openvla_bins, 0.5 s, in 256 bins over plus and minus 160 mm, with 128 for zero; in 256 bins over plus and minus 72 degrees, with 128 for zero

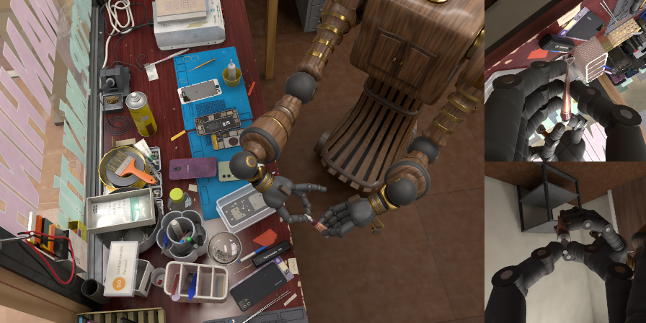R 176 149 1221, 74 59 32, 50 -80 33, 2, tips 0 -11 145, 23 90 139, 0 9 146, -23 86 141. L 243 195 1243, -80 49 34, -10 46 -88, 2, tips 0 12 144, 23 -7 146, 0 -8 147, -23 -9 147. Camera 1317, -2 -46 -89

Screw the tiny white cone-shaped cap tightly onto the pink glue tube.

129 128 129 128 128 128 0 128 128 128 128 129 127 128 128 128 128 129 128 128 128 129 128 128 128 0 128 128 128 128 128 128 128 128 128 128 128 128
